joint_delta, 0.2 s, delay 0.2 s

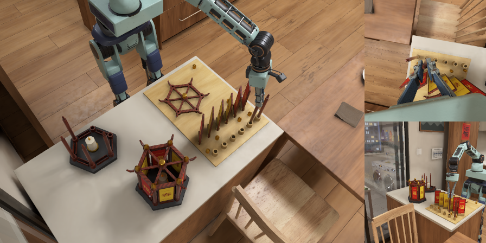R joints 1 60 23 56 -20 54 -7, 741 133 210, 22 10 -97, 42 -91 0, 13. Torso joints 437. Base. Camera 1043 -599 1190, -37 37 -85, 66 75 4

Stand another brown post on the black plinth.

R554473480528517494518495 B500500500
